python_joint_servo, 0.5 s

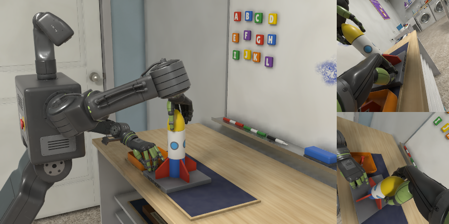R joints 119 41 -111 114 -90 48 -145, 457 -67 232, -1 0 -100, 74 68 0, 63, tips 15 8 125, 21 86 126, 4 85 126, -12 85 122, -27 82 109. L joints 34 47 -63 119 66 -25 -18, 378 3 40, 19 -47 -86, -29 81 -51, 0, tips 14 -47 122, 22 -52 126, 3 -50 125, -12 -47 122, -28 -90 109. Torso joints 426. Base. Camera -184 -1321 643, 42 87 -25, 90 -44 -1
right.servo_j([2.081, 0.707, -1.930, 1.993, -1.570, 0.844, -2.538])
right.gripper.move(0.063)
right.move_thumb(0.015, 0.008, 0.125)
right.move_index(0.021, 0.086, 0.126)
right.move_middle(0.004, 0.085, 0.126)
right.move_ring(-0.012, 0.085, 0.122)
right.move_little(-0.027, 0.082, 0.109)
left.servo_j([0.586, 0.813, -1.101, 2.073, 1.146, -0.433, -0.311])
left.gripper.move(0.000)
left.move_thumb(0.014, -0.047, 0.122)
left.move_index(0.022, -0.052, 0.126)
left.move_middle(0.003, -0.050, 0.125)
left.move_ring(-0.012, -0.047, 0.122)
left.move_little(-0.028, -0.090, 0.109)
torso.move(0.426)
base.move(0.000, 0.000, 0.000)

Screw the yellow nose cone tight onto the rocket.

right.servo_j([2.166, 0.443, -1.954, 2.028, -1.778, 1.326, -1.384])
right.gripper.move(0.046)
right.move_thumb(0.015, 0.013, 0.125)
right.move_index(0.021, 0.085, 0.126)
right.move_middle(0.005, 0.085, 0.126)
right.move_ring(-0.013, 0.080, 0.122)
left.servo_j([0.584, 0.809, -1.109, 2.059, 1.147, -0.437, -0.317])
left.gripper.move(0.001)
left.move_thumb(0.015, -0.047, 0.122)
left.move_index(0.021, -0.044, 0.123)
left.move_middle(0.004, -0.048, 0.124)
left.move_ring(-0.012, -0.047, 0.121)
torso.move(0.425)
